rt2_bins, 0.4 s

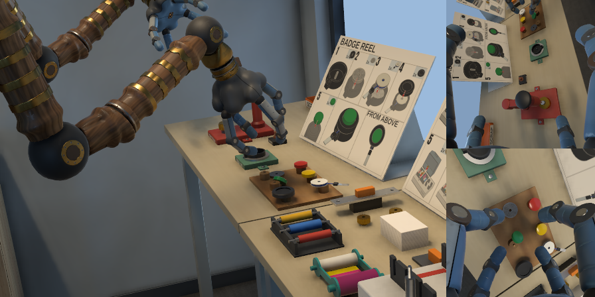R 671 -23 124, 44 11 -89, 35 -94 6, 75, tips 0 -46 179, 49 0 179, 0 48 179, -48 0 179. L 634 401 296, 30 -78 -56, -93 -38 3, 195, tips 0 110 179, 110 0 179, 0 -110 179, -110 0 179. Camera 138 -1574 621, 26 92 -30, 95 -30 -11

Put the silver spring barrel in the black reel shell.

0 141 134 110 107 166 166 204 128 138 128 117 128 128 128 117 128 140 128 128 128 128 128 128 128 128 0 128 128 128 128 128 128 128 128 128 128 128 128
